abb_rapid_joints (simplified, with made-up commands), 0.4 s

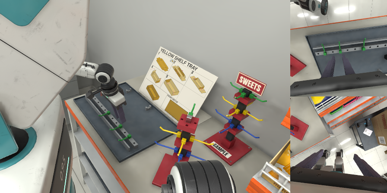R joints 102 40 -78 123 -71 101 -84, 334 -133 276, 0 0 -100, -17 -98 0, 128. L joints 94 115 -107 129 71 -70 -136, 281 504 98, 21 11 -97, -46 89 0, 30. Torso joints 389. Base. Camera 239 -263 763, 16 80 -58, 99 -17 4
T_ROB_R: MoveAbsJ [102.2,39.9,-78.0,122.9,-71.1,101.1,-84.1], v10, fine, tool0;
T_ROB_R: g_MoveTo 128.0;
T_ROB_L: MoveAbsJ [93.8,115.4,-106.6,128.5,70.8,-70.5,-136.2], v10, fine, tool0;
T_ROB_L: g_MoveTo 29.8;
Set_torso [389.0];
Set_base [0.0,0.0,0.0];

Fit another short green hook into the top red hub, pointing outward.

T_ROB_R: MoveAbsJ [102.2,39.9,-78.0,123.0,-71.1,101.1,-84.0], v10, fine, tool0;
T_ROB_L: MoveAbsJ [91.5,116.9,-110.7,127.4,67.1,-63.7,-137.9], v80, fine, tool0;
Set_base [-0.1,-0.1,0.0];
